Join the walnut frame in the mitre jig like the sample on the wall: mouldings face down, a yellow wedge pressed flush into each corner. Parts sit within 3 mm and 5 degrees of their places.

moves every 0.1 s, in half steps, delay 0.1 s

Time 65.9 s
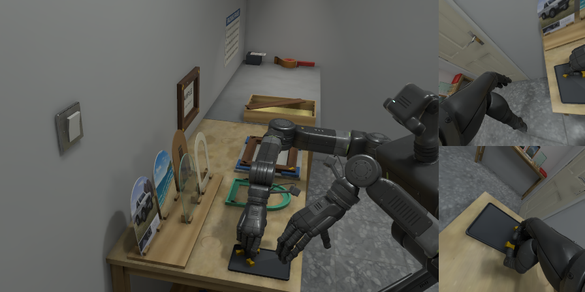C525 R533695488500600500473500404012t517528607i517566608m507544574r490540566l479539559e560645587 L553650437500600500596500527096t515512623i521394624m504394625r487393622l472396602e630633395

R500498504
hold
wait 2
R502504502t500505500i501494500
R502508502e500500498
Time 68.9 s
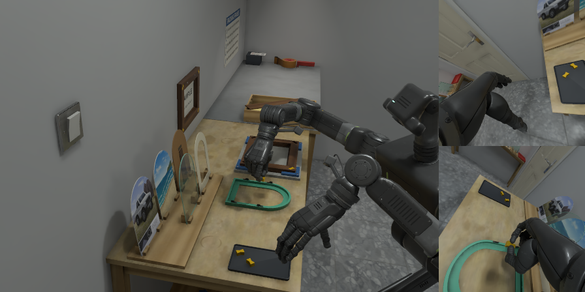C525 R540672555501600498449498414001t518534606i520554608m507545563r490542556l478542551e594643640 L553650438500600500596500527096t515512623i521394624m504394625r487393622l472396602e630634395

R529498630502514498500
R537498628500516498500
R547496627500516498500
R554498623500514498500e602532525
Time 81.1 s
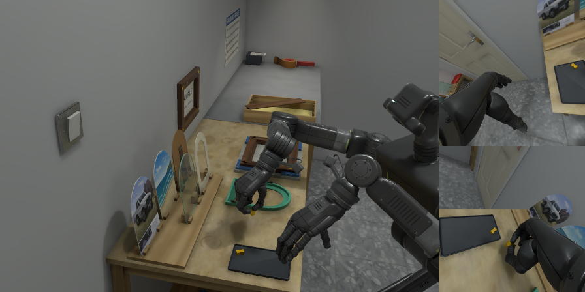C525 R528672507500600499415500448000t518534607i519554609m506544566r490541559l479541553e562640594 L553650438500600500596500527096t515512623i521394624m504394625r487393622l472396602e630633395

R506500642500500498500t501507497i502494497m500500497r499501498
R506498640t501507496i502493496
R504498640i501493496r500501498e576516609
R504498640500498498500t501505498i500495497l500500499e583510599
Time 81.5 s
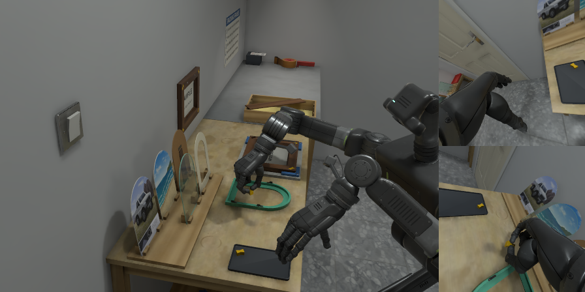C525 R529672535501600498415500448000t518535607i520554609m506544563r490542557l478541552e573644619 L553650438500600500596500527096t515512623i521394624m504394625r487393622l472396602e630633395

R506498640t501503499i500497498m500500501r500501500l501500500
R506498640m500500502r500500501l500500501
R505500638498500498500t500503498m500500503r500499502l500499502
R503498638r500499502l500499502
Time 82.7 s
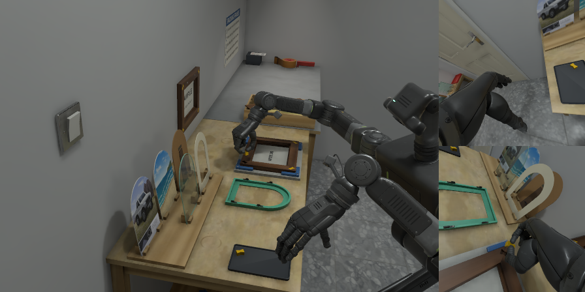C525 R531681615503600495415500447000t518534607i519554608m506544566r490542559l478540554e620649652 L553650438500600500596500527096t515512623i521394624m504394625r487393622l472396602e630634395

R502536500t500503499i500497498
Rm500499500r499500500
Rm500500501r500500501
hold
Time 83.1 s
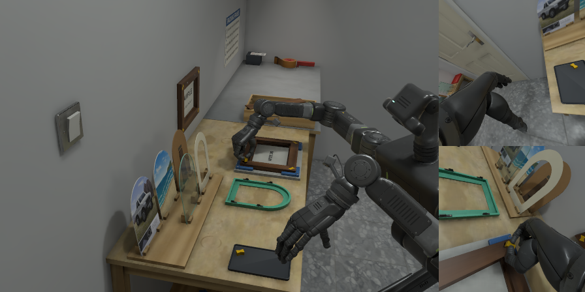C525 R531687616503600496415500447000t518534607i519554608m506544566r490542559l478540554e623650652 L553650438500600500596500527096t515512623i521394624m504394625r487393622l472396602e630634395

hold
R502498498502500496500
R502500496505500492500
hold
R502502498
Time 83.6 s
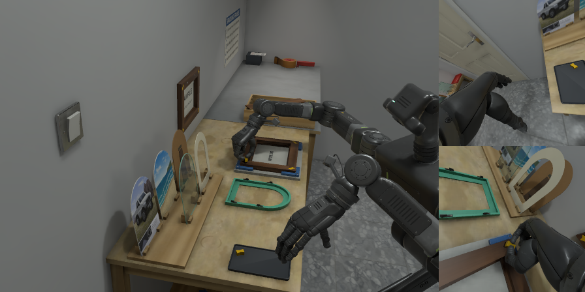C525 R531688616506600497415504447000t518534607i519554608m506544566r490542559l478540554e621650652 L553650438500600500596500527096t515512623i521394624m504394625r487393622l472396602e630634395

hold
R502502500
R502502498
R502504498
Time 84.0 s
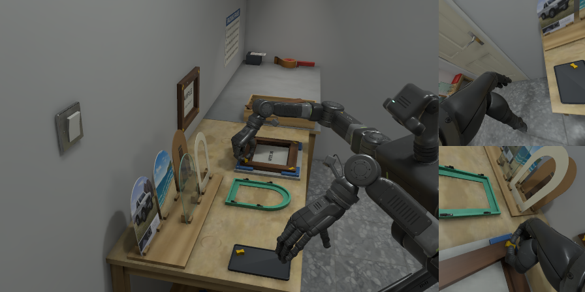C525 R531688616507600498415505447000t518534607i519554608m506544566r490542559l478540554e621650652 L553650438500600500596500527096t515512623i521394624m504394625r487393622l472396602e630634395

R502506498
R502506500
hold
R502500498500500500500
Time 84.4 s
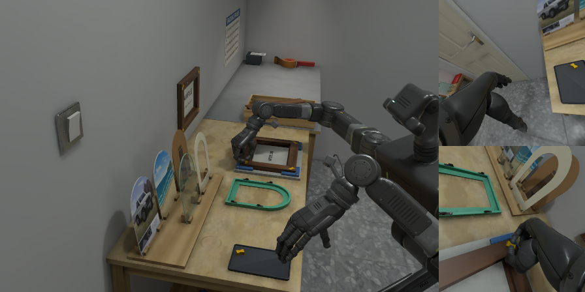C525 R531690616507600498416505447000t518534607i519554608m506544566r490542559l478540554e621650652 L553650438500600500596500527096t515512623i521394624m504394625r487393622l472396602e630634395

R502498498
hold
hold
Rt500502499i500498499
R502498500t500501500i500499500
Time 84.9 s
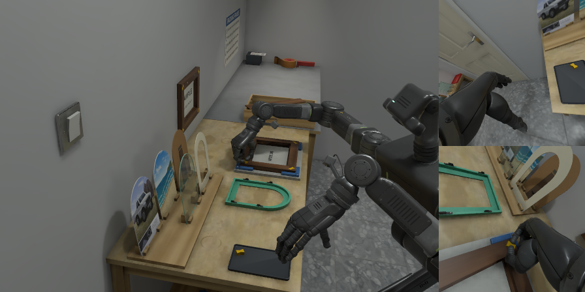C525 R531691616507600498416505447000t518534607i519554608m506544566r490542559l478540554e621650652 L553650438500600500596500527096t515512623i521394624m504394625r487393622l472396602e630634395

Rt500499500i500501500
R502496500t500498500i500502500
R506488502502500498500t500497500i500503500
R510482505504500494500t500493500i499510500m500499503r500500502l500499502
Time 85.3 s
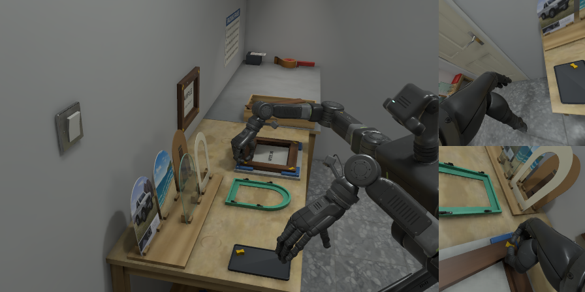C525 R531690616507600498416505447002t518533607i519556608m506544566r490542559l478540554e621650652 L553650438500600500596500527096t515512623i521394624m504394625r487393622l472396602e630634395

R517486509507498487500m500498504r500500503l501498503
R519494513509498485500t500497500m500500506r500501503l501498503
R517502511507500487500m500500505r500500502l501499502
R511510507506500494500r500500502l500500502
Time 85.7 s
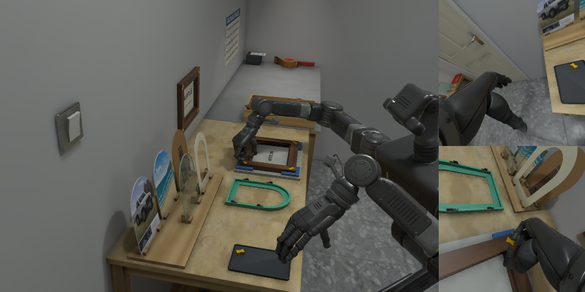C525 R534689619515599503417515446012t518527607i518565608m506543572r490542562l479538557e620650651 L553650438500600500596500527096t515512623i521394624m504394625r487393622l472396602e630634395

R506516502
R504518500r500500502
R504514500r500499501l500500501
Ri499502501r500499501
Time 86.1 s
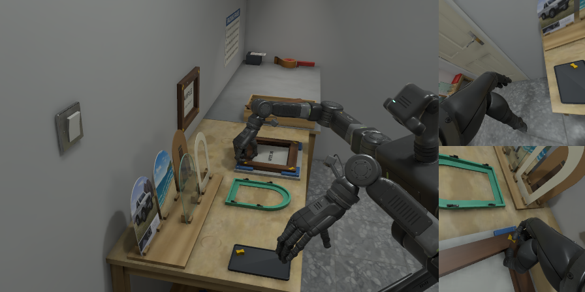C525 R534691619516599504417516447011t518528607i518564606m506543574r490542564l479538558e620650651 L553650438500600500596500527096t515512623i521394624m504394625r487393622l472396602e630634395

Ri499503502r500499501l500501501
hold
Ri499504503r500499501
R506504502i499504504
R506494502
R504476500i499504504
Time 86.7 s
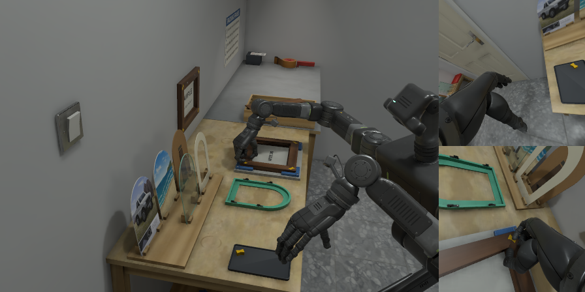C525 R535691619516599504417516447011t518528607i518565607m506543574r490540566l478539559e620650651 L553650438500600500596500527096t515512623i521394624m504394625r487393622l472396602e630634395

R502456498
R501432482500496500500i500500499
R499418456498488500500i500498498
R495424422496480502500
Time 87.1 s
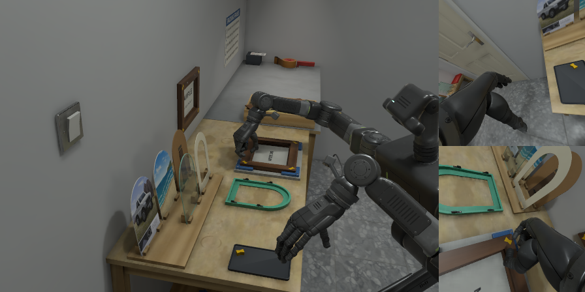C525 R535681617517598504418516445013t518528607i517567609m506543574r490540566l478539559e618649651 L553650438500600500596500527096t515512623i521394624m504394625r487393622l472396602e630634395

R491450392494472502500i500499499
R487476373494466502500
R489490364494462502500e428492467
R489496362492462505500e427490461
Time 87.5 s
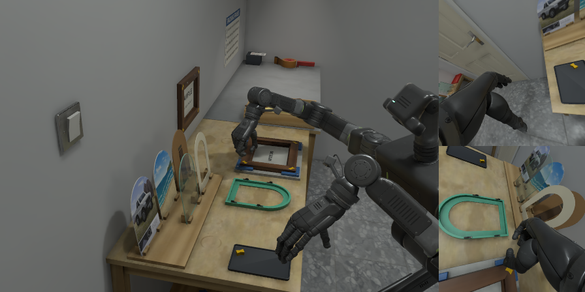C525 R532673596514599504431513429012t518528607i517566608m506543574r490540566l478539559e606649647 L553650438500600500596500527096t515512623i521394624m504394625r487393622l472396602e630634395

R489496362492462505500e429492457
R489500362494464504500
R489498362494464504500
R489498366494464504500
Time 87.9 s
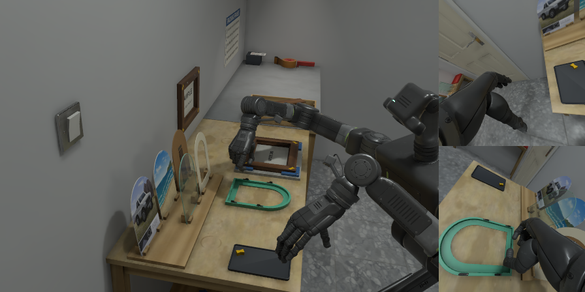C525 R529673568511599504451508413012t518528607i517566608m506543574r490540566l478539559e591647638 L553650438500600500596500527096t515512623i521394624m504394625r487393622l472396602e630633395

R489496364494462504500
R489498366494462504500e426496415
R489498366494462504500e431494406
R489498366494464506500e435494396
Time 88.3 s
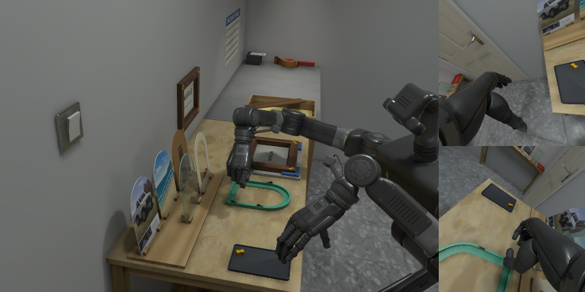C525 R526673541508600502476504403012t518528607i517566608m506543574r490540566l478539559e575647622 L553650438500600500596500527096t515512623i521394624m504394625r487393622l472396602e630634395

R489496364496464506500e440498386
R489500366496464506500e448498377
R489500364496462506500e455496367
R489508368496464506500e469498366
